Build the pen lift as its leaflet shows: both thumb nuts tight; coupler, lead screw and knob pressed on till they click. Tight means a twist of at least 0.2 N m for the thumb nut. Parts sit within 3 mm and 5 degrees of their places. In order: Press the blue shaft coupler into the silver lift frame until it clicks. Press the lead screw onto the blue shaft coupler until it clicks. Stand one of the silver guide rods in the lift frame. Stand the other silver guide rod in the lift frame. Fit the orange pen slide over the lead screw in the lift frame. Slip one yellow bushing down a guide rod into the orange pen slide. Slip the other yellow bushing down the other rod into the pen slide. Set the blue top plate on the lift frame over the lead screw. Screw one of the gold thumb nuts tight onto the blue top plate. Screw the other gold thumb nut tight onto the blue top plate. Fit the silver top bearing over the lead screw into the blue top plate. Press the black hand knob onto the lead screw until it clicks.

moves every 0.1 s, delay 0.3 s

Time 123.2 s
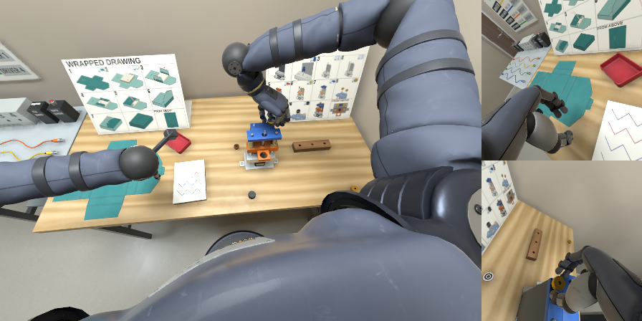C561 R525609349502600499599497487030t516525624i524569625m506569625r490540566l479539559e569532337 L427628310500600500585500447030t515476624i524430625m506431625r490460567l479461560e377560263 E479561

R501500499500445500500
R500500499500445500500e552510479
R500500500501449500500
R501499500501468501500
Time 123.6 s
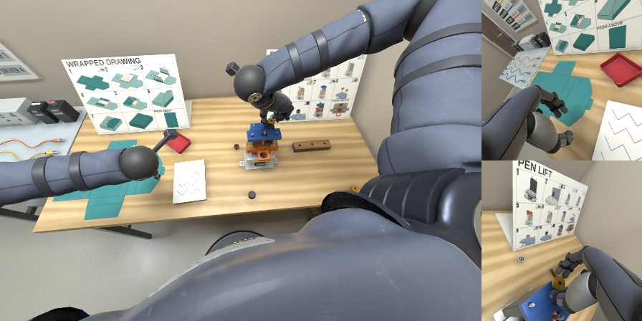C561 R524608349502600501581498559030t516525624i524569625m506569625r490540566l479539559e578529334 L427628310500600500585500447030t515476624i524430625m506431625r490460567l479461560e377560264 E479561

hold
R499500501500499500500
hold
Rt499504500i500495500m500496500
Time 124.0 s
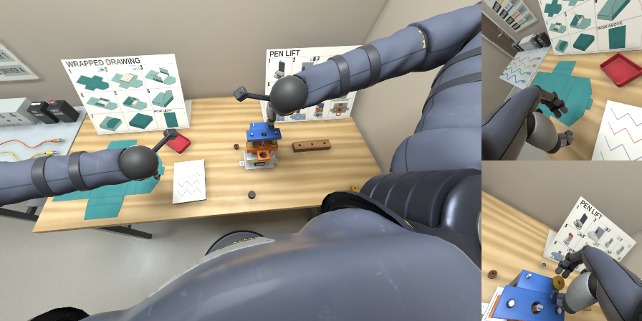C561 R524608349501600503517497599030t516525624i524569625m506569625r490540566l479539559e596533325 L426628310500600500585500447030t515476624i524430625m506431625r490460567l479461560e377560264 E479561

Rt499505500
Ri500495500m500495500
Rt500499500i500494500m500495500
Rt500499500i500494500m500495500
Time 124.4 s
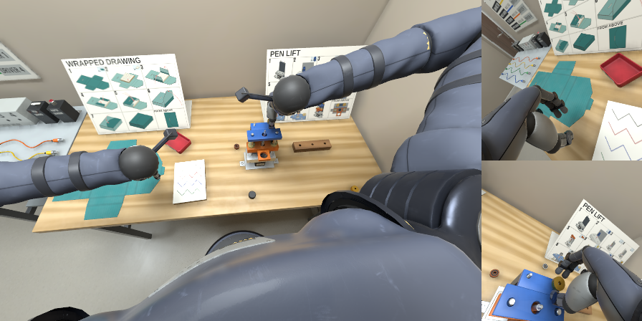C561 R524608349501600503512497599028t515525624i524568625m506568625r490540566l479539559e597533325 L427628310500600500585500447030t515476624i524430625m506431625r490460567l479461560e378560263 E479561

Ri499500500m500495500
Rt501505499i499497499m500499500
Rt501514497i499493498m500497498r500500498l500500499
Rt502517495i499490497m500495497r500500497l501500497
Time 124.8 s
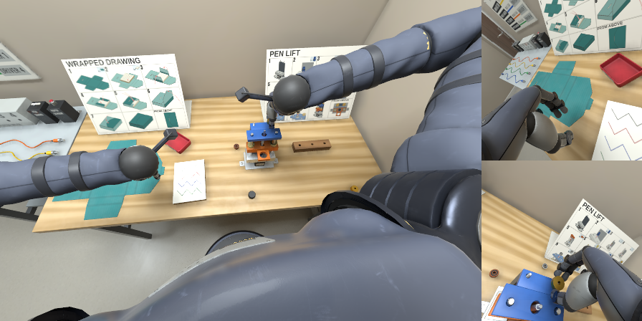C561 R524608349501600503513497599021t515526625i524562626m506562625r490540566l479539559e597533325 L427628310500600500585500447030t515476624i524430625m506431625r490460567l479461560e377560263 E479561

Rm500494497
R500500500500503500500t502515496i498490497m500493497r500500497l501501497
R500500500500516500500r500500497
R500500500500530500500l500500498
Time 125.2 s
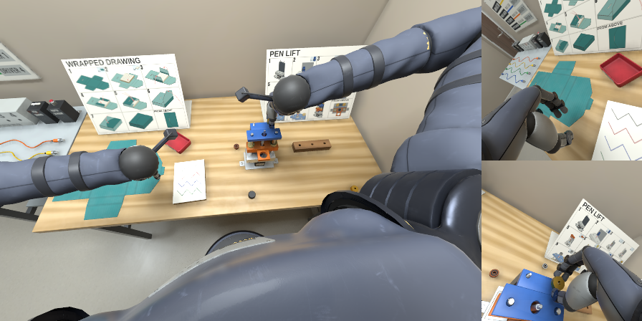C561 R524608349501600503513497599018t515529624i524561626m506562625r490540564l479539558e597533325 L426628310500600500585500447030t515476624i524430625m506431625r490460567l479461560e377560264 E479561

R499500500500543500500r500500497l500500498
R499501500500552500500
R499501500500555500500t502518495i498490497m499492497r500501497l500501498e457497517
R499500500500556500500t503520494i498489496m499491497l500501498
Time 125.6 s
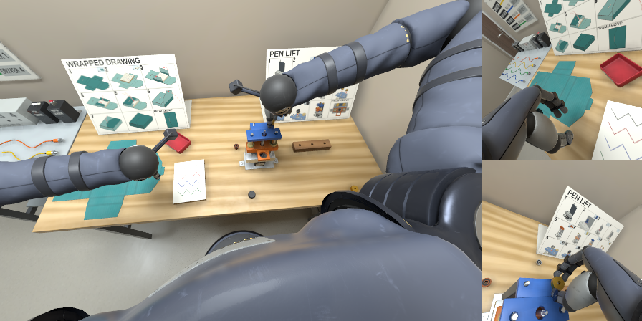C561 R524608349501600502544497590018t515528624i524561626m507561625r490540561l479540555e590532329 L426628310500600500585500447030t515476624i524430625m506431625r490460567l479461560e377560264 E479561

R499500501500556500500t504522493i497488496m499490496
R499501501499556500500r500501499l500501499
R499501501499556500500l500501499
R499501501500556501500r499501499e501509501
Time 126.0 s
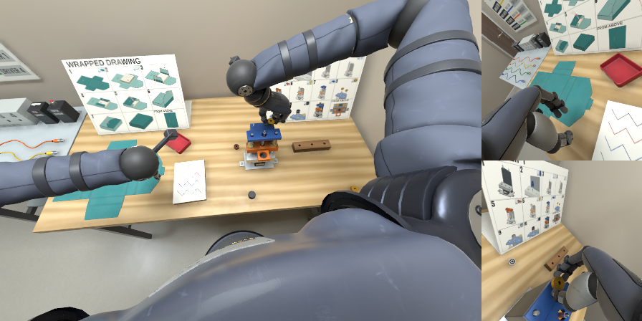C560 R524609349503600501596497526017t514529624i525560626m506561625r490541557l478541552e573533337 L427628310500600500585500447030t515476624i524430625m506431625r490460567l479461560e377560264 E479561

R499501501500556501500
R500501501500556501500
R500501501500556501500i498486495r500502499
R500501501500556501500e528504491
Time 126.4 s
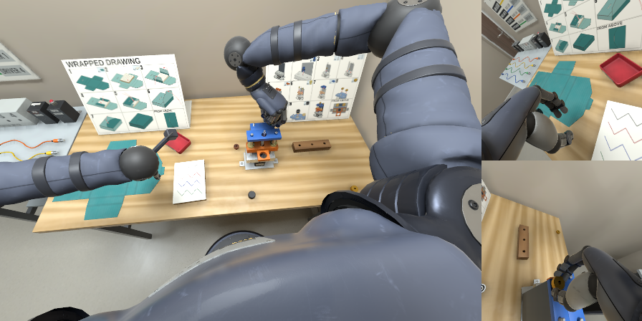C561 R524608349503600499583497444017t515530624i524561626m506561625r490542556l478542551e569538338 L426628310500600500585500447030t515476624i524430625m506431625r490460567l479461560e377560264 E479561

R500501501500556500500
R500500501501556500500
R500501501501556501500
R500501501501556501500e546501472
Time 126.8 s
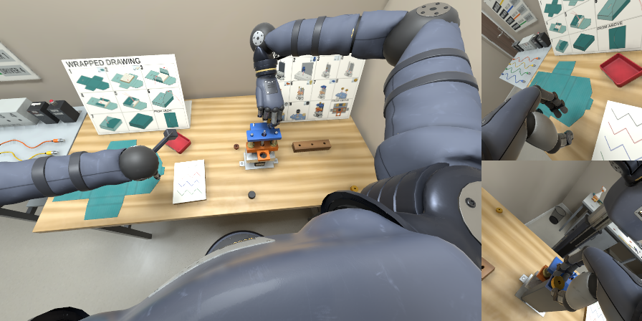C561 R524609349501600497512497401017t515530624i525561626m506561625r490543556l478542551e578541336 L426628310500600501585500447030t515476624i524430625m506431625r490460567l479461560e377560264 E479561

R501500501500556501500
R501500500500555501500
R500501500501552500500
R500501500501548500500
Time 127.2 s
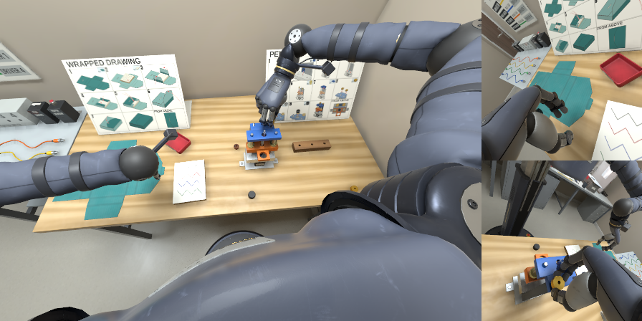C560 R524609349499600498432498427017t515529624i525561626m506561625r490543556l478542551e596543327 L426628310500600500585500447030t515476624i524430625m506431625r490460567l479461560e377560264 E479561

R500500500500534501500
R500500500500515501500
Rt502518495i497489496m500492497
Rt502515496i497490497m500494498
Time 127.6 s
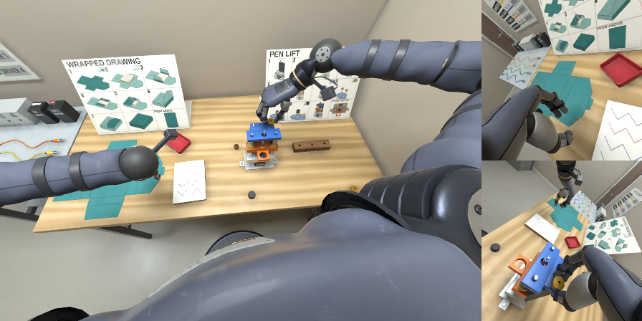C560 R524609349497600500400497493017t515529624i525560626m506561625r490543556l478542551e612544313 L426628310500600500585500447030t515476624i524430625m506431625r490460567l479461560e377560264 E479561

Rt502514496i498491497
R500500500500499500500t501507499i499496499m500497499
Rt500501500i501500500m500500499
R500501500500499500500t500499500i500502500m500501500
R500501500500499500500t500498500i500503500m500503500
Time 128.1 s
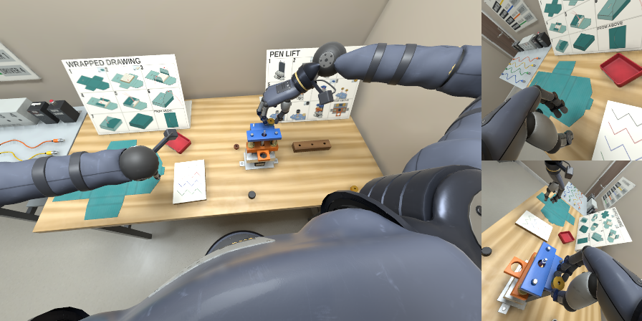C560 R524609349497600500400497500017t515528624i524561626m506561625r490543556l478542551e614544310 L426628310500600500585500447030t515476624i524430625m506431625r490460567l479461560e377560264 E479561

R500500500500489499500t500497500i500504500m500504500
R500500500500475500500t500495499i500508499m500506500r500498502l500499502e487495515
R500500501500461500500t500498499i499506499r500499504l501498503
R499500501500451500500i499503499r500498507l501498506
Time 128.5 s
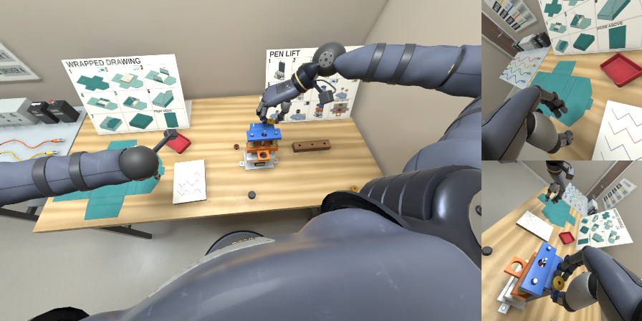C561 R524609349497600500400497499021t515527625i525562626m506562625r490543556l478542551e614544310 L426628310500600500585500447030t515476624i524430625m506431625r490460567l479461560e377560264 E479561

R499500500500446500500t500501500l500499503
R499500500500444500500m500501500r500500504
R499500500500444499500r500500502l500500502e453494530
R500500499500444499500t500501500r500500502
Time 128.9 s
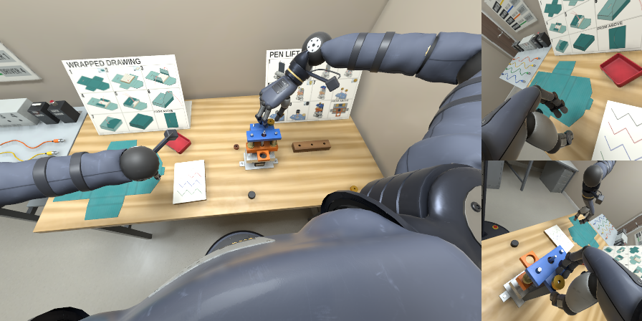C561 R524609349497600499416497446031t515523624i524570625m506568625r490542560l479540554e605543320 L426628310500600500585500447030t515476624i524430625m506431625r490460567l479461560e377561264 E479561

R500499499500444499500
R500499500500444499500r500500501l501500502
R500500500501444499500r500499501e468494511
R500500500501444499500e471483507
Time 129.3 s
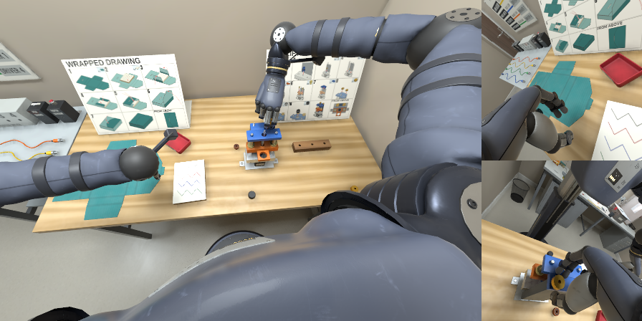C561 R524609349499600497486497401030t515524624i524569625m506569625r490541564l478540557e586541333 L427628310500600500585500447030t515476624i524430625m506431625r490460567l479461560e377560263 E479561

R500500500501444499500e476480504
R500500500501445499500e481478501
R500500500501445499500e489478498
R501499500500444500500
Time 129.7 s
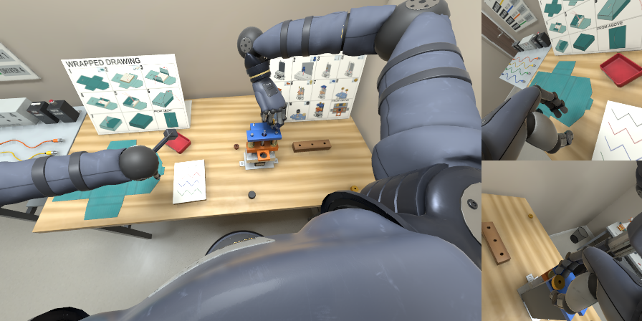C561 R524609349501600497565498424030t515524624i524569625m506569625r490540566l479539559e572538337 L426628310500600500585500447030t515476624i524430625m506431625r490460567l479461560e377560263 E479561

R500499500500444500500e508487495
R500500500501445500500
R501500499500445500500
R501500499500445500500
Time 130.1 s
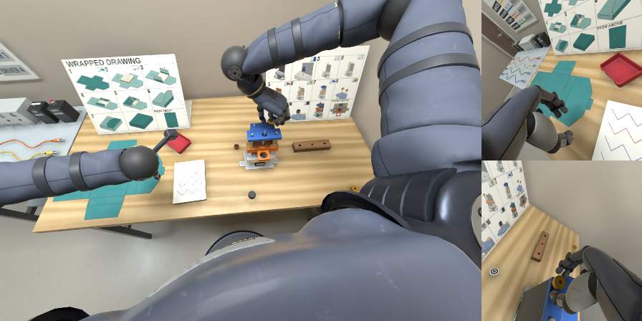C561 R524609349503600500599497489030t515524624i524569625m506569625r490540566l479540559e568530337 L427628310500600500585500447030t515476624i524430625m506431625r490460567l479461560e377560264 E479561

R500500499500445500500e547510483
R500500499500445500500e561528476
R501500500501460500500e550529478
R502499501501483501500
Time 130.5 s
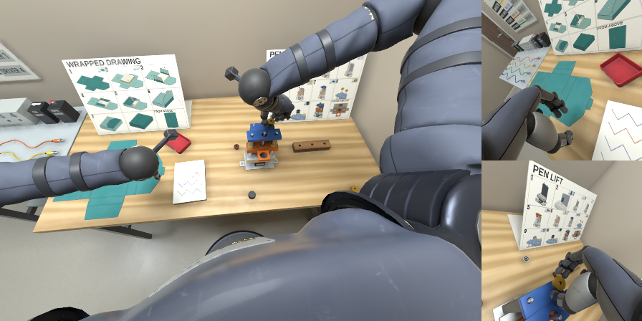C561 R524609349502600502565498576030t515524624i524569625m506569625r490540566l479540559e579526333 L427628310500600500585500447030t515476624i524430625m506431625r490460567l479461560e377560264 E479561

hold
hold
hold
hold
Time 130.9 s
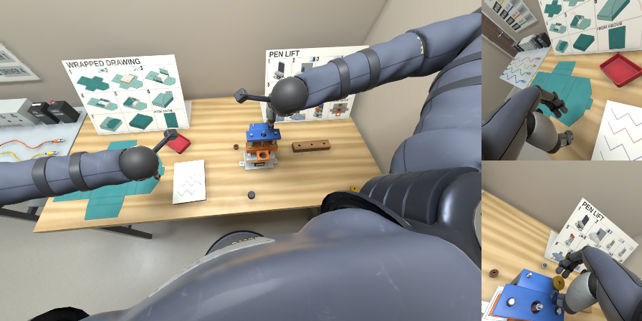C561 R524609349501600503514497599030t515524624i524569625m506569625r490540566l479540559e597535325 L426628310500600501585500447030t515476624i524430625m506431625r490460567l479461560e377560264 E479561

hold
R502501500
hold
hold
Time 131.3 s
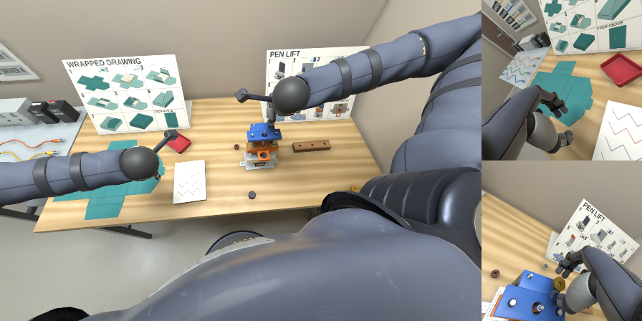C561 R524609349500600503513497599030t515524624i524569625m506569625r490540566l479540559e598536325 L427629310500600500585500447030t515476624i524430625m506431625r490460567l479461560e377560264 E479561

hold
hold
Rt500504500i500496500m500495500
hold
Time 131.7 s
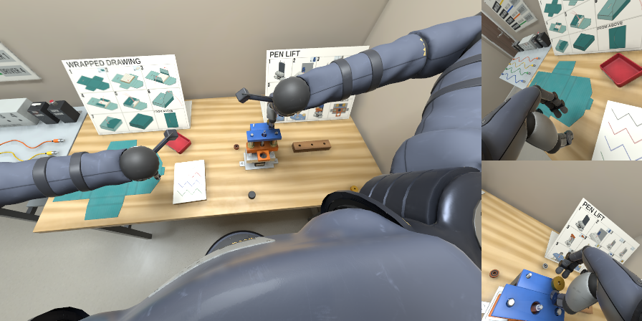C561 R524609349500600503513497599030t515524624i524569625m506569625r490540566l479540559e598536325 L427628310500600500585500447030t515476624i524430625m506431625r490460567l479461560e377560264 E479561

Rt500504500m500495500
Rt500499500i500496500m500495500
Rt500498500m500495500
Ri500496500m500498500
Ri500496500m500501499
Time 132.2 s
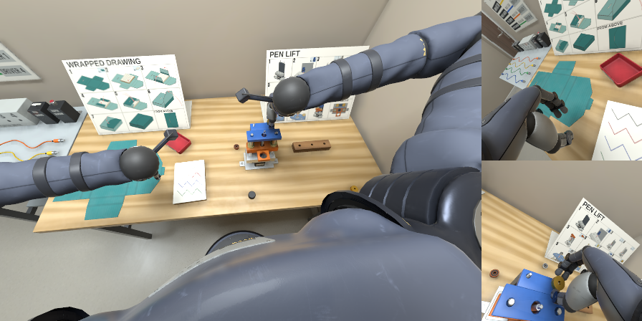C561 R524609349500600503513497599023t515527624i524565625m506564625r490540566l479540559e598536325 L426628310500600500585500447030t515476624i524430625m506431625r490460567l479461560e377560264 E479561

Ri500496500
Rt501506499i500499499m500497499
Rt501513497i499496498m500492498r500501498l500500498
R500500499500503500500r500500497
R500500500500517500500t501510498m500495498r500500497l501500497
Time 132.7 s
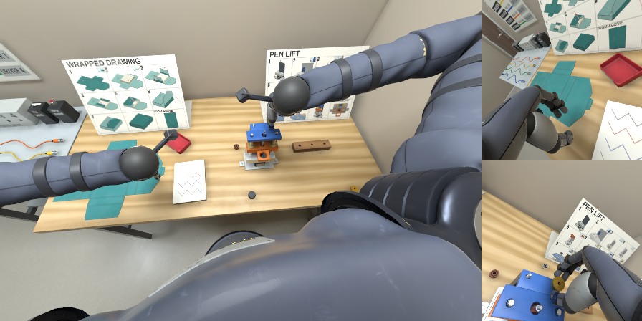C561 R524609349500600503513497599022t515525624i524561626m506563625r490540566l479540559e598536325 L426628310500600500585500447030t515476624i524430625m506431625r490460567l479461560e377560263 E479561

R500500500500532499500t501511498i499494499m499494498r500500497
R499500500500544499500t502514496i499493498m499493497r500500497l501500498
R499500500500552500500t502516496m499492497r500500497l500500498e454498521
R499500500499556500500t503518495i498492497m500491496r500500497l500500498e455490516
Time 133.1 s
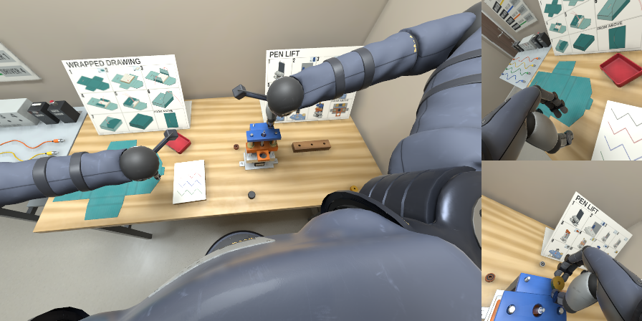C560 R524609349500600503531497595019t515527624i524561625m507560625r490540563l479540557e594536327 L426628310500600500585500447030t515476624i524430625m506431625r490460567l479461560e377560264 E479561

R500499500499556499500t504519494i498491497m500490496l500500498e461486510
R499499500500556499500r500501497l500501498
R499499501500556500500l500501498
R500499501500556500500
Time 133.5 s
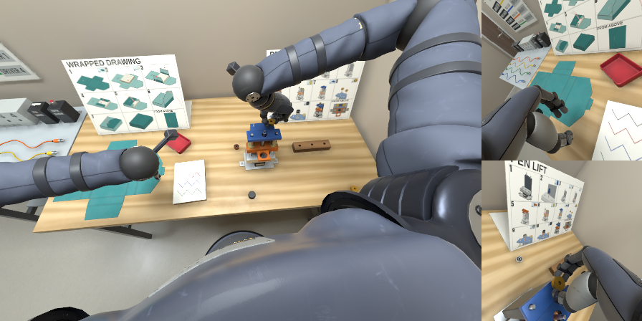C561 R525609349502600501584498554017t514528624i524561625m506560625r490540560l479540554e576534336 L427628310500600500585500447030t515476624i524430625m506431625r490460567l479461560e377560264 E479561

R500499501500556500500
R500499501500556500500m499489495r499501499l500501499
R500499501500556501500
R501499501500556501500
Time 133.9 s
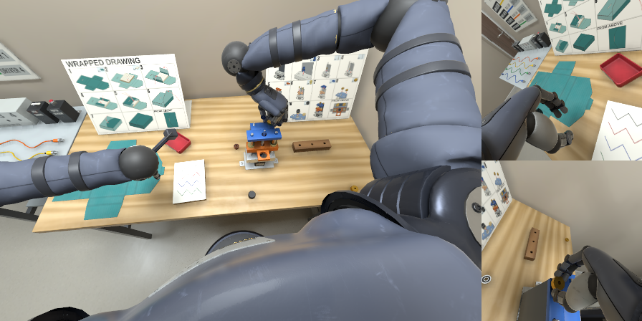C561 R524608349503600499592496462017t514529624i524561625m506561625r490541557l479541552e568535338 L426628310500600500585500447030t515476624i524430625m506431625r490460567l479461560e377560263 E479561

R501499500500556501500r500502499e531505490
R501499500501556501500
R501499500501557501500
R501499500500557501500e544502477
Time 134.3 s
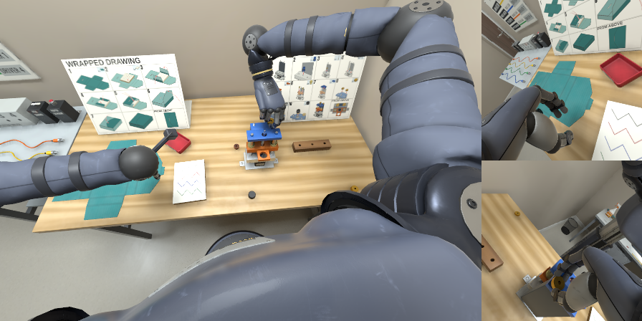C561 R524609349501600497532496405017t515529624i524561625m506560625r490542556l478542551e575540337 L426628310500600500585500447030t515476624i524430625m506431625r490460567l479461560e377560263 E479561

R501499501500557501500
R501499500501557501500
R502499500501555501500
R502499500501552501500
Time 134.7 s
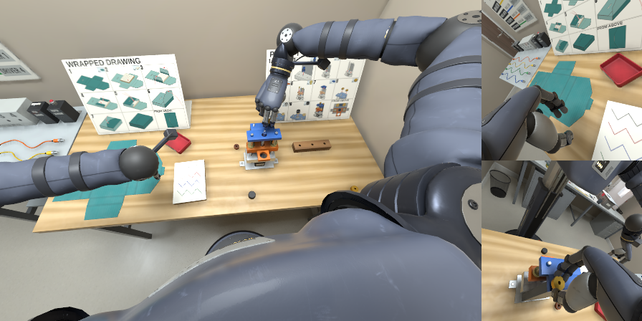C561 R524609349499600497449497414017t515529624i524561625m506560625r490543556l478542551e592542329 L426628310500600500585500447030t515476624i524430625m506431625r490460567l479461560e377560263 E479561

R501499500501548501500
R501498500500533501500e518499479
R501498500500514501500
R500498500501503501500
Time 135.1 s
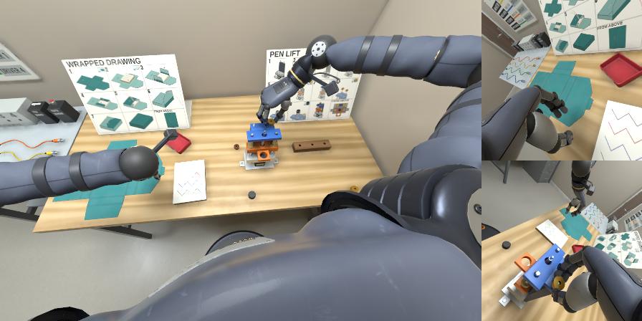C561 R524609349498600499402498478017t514529624i524561625m506560625r490543556l478542551e610543316 L427628310500600500585500447030t515476624i524430625m506431625r490460567l479461560e377560263 E479561

hold
Rt502514496i499493497m500491495
Rt502512497i499494498m500491496
Rt501508498i499496498m500494497
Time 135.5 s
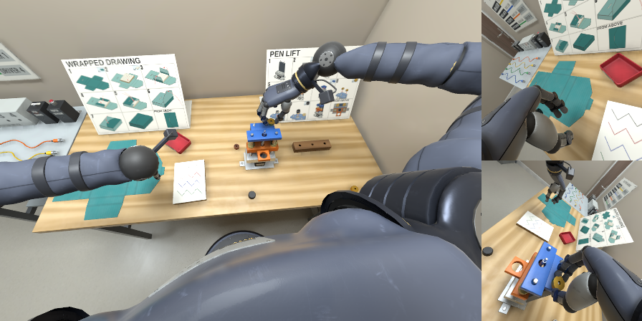C561 R524609349497600500400497499017t515529624i524561625m506560625r490543556l478542551e614543310 L427628310500600500585500447030t515476624i524430625m506431625r490460567l479461560e377560263 E479561

R501499499t500502500i499499500m500498500
R501499499500499500500t500499500i500501500m500501500
Rt500498500i500502500m500502500
R501500500500495500500t500497500i500503500m500503500
R501500500500481500500t500496500i500505500m500505500r500499501l500500501
R500500500500466499500t500499500m500506499r500498504l501498503
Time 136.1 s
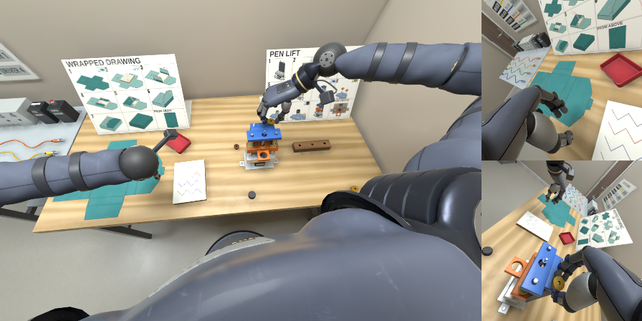C561 R524609349496600500400496498020t514527624i524563625m506562626r490543556l478542551e614543310 L427628310500600500585500447030t515476624i524430625m506431625r490460567l479461560e377560263 E479561

R499500500500454499500i500503500m500506499l501498505
R499500500500447500500m500502499r500499506l500499503
R499500500500445500500l500500502e457496534
R499500500500445500500m500499500r500500502l500500502
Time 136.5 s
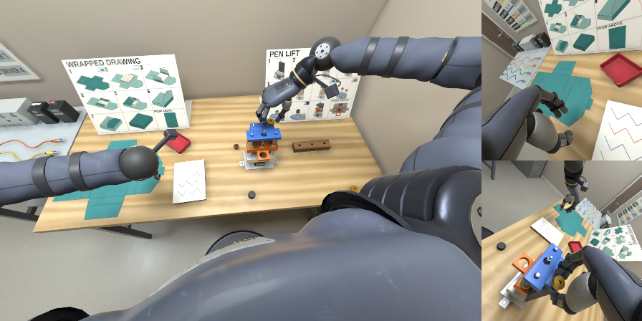C560 R524608349497600499405497470028t514524624i524567625m506567626r490542557l478541552e610542315 L426628310500600501585500447030t515476624i524430625m506431625r490460567l479461560e377560264 E479561

R500500500500444499500r500500502
R500500500500444499500r500500502l500500502e456495522
R500500500500444499500r500500502
R500500500500444499500r500500502l500500502
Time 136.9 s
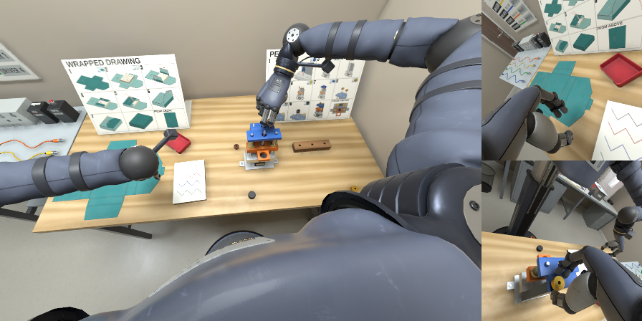C561 R524608349498600498457497410029t514525624i524569625m506570625r490541563l478540556e593541329 L427628310500600500585500447030t515476624i524430625m506431625r490460567l479461560e377560263 E479561

R500500500501444499500e470492509
R500500500501444499500r500499501l501500501e473481505
R500500500501445499500l501499501
R500499500501445499500e490487500
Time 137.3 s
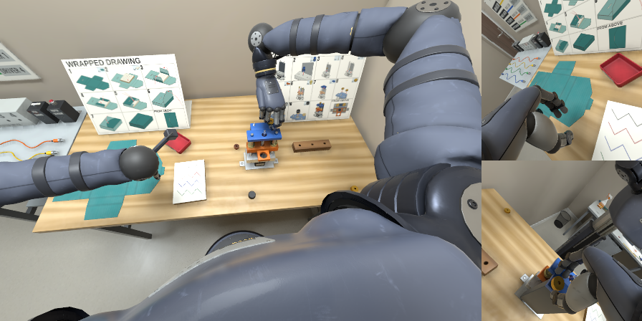C561 R524608349500600496541497409029t514525624i524569625m506569625r490541565l478540558e576540337 L427628310500600500585500447030t515476624i524430625m506431625r490460567l479461560e377560263 E479561

R500500500501444500500
R501500500500444500500e506488496
R501500499500445500500
R500499499500445500500
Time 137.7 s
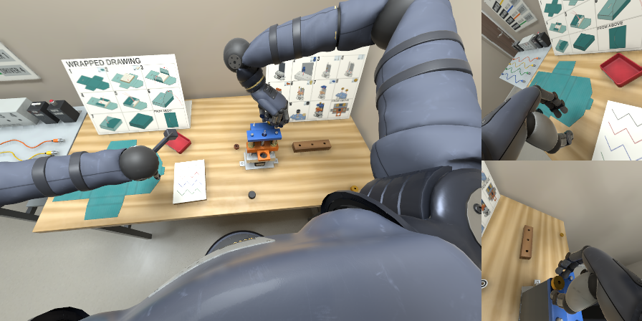C561 R524608349503600499596497471029t514525624i524569625m506569625r490540566l479539560e568533338 L427628310500600500585500447030t515476624i524430625m506431625r490460567l479461560e377560264 E479561

R500500500500445500500
R500500500501445500500
R500500499500445500500e555515478
R501500499500452500500
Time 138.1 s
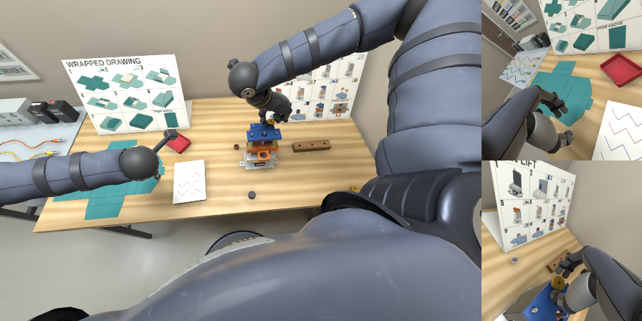C561 R524609349503600501589497545029t514525624i524569625m506569625r490540566l479539560e574529335 L427628310500600500585500447030t515476624i524430625m506431625r490460567l479461560e377560263 E479561

R502500500501473501500
Re512506493
hold
R499500501
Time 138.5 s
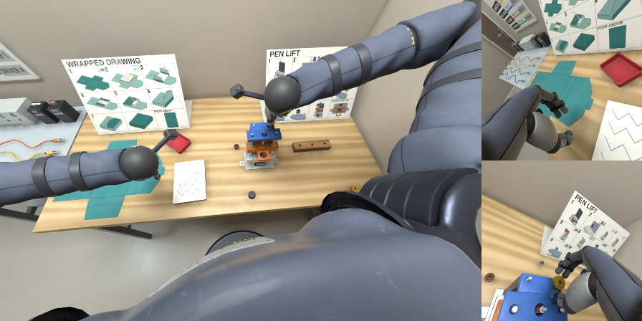C561 R524609349502600503519497598029t514525624i524569625m506569625r490540566l479539560e594533326 L426628310500600500585500447030t515476624i524430625m506431625r490460567l479461560e377560263 E479561

Rt501504500i500495500m500496500
hold
Rt500504500i500495500m500496500
Rt500499500i500495500m500496500
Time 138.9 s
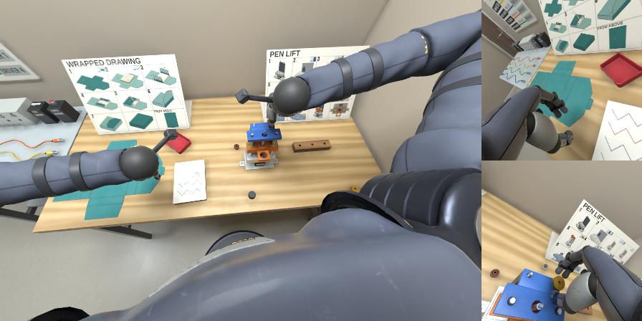C561 R524609349501600503512497599029t514525624i524569625m506569625r490540566l479539560e598534325 L427628310500600500585500447030t515476624i524430625m506431625r490460567l479461560e378560263 E479561

Ri500495500m500496500
Ri499500500m500496500
Rm500496500
Rt500506499i499496499m500499499l500500499
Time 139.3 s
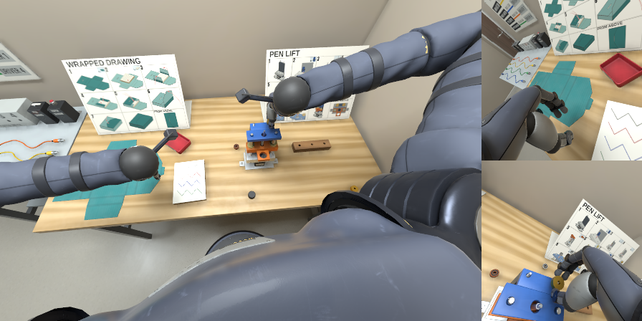C561 R524609349500600503512497599021t515528624i524563626m506564625r490540566l479539560e597534325 L426628310500600500585500447030t515476624i524430625m506431625r490460567l479461560e377560264 E479561

Rt501514497i499491498m500495498r500500497l500500498
Rt501515496i499490497m500494497l501500497
R500500499500504500500t501514496m500493497r500500497
R500500500500518500500t502514496i499490497r500500497l501501497
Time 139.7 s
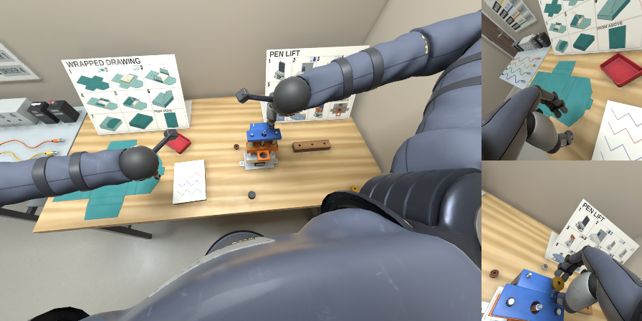C561 R524609349500600503512497599020t515527624i523563626m506562625r490540566l479539560e598534325 L426628310500600500585500447030t515476624i524430625m506431625r490460567l479461560e377560263 E479561

R500500500500534500500t502514496m500493497r500500497
R499500500500546500500t502515496i498490497r500500497l500500498
R499500500499553500500t502517495m499492497r500500497l500500498e454500521
R499500500499556500500t503519494i497489496m499491496l500500498e456491515
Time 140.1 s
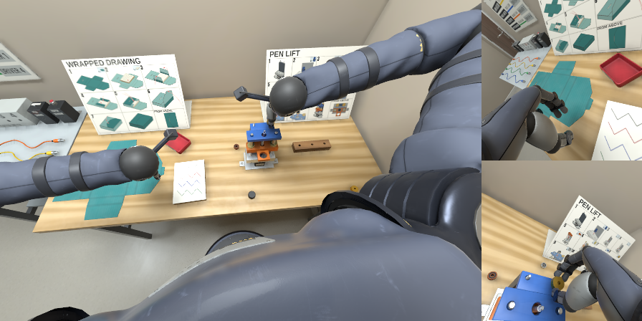C561 R524609349500600503524497597017t515529624i524561625m506561625r490540562l479539556e594534327 L426628310500600500585500447030t515476624i524430625m506431625r490460567l479461560e377560264 E479561

R499500500500556499500t504521493i498488496r500501498l500501498e461486510
R499500500500556499500t504520494i498488496r500501498l500501498e472495507
R499500501500556500500
R500500501500556501500r499501499l500501499
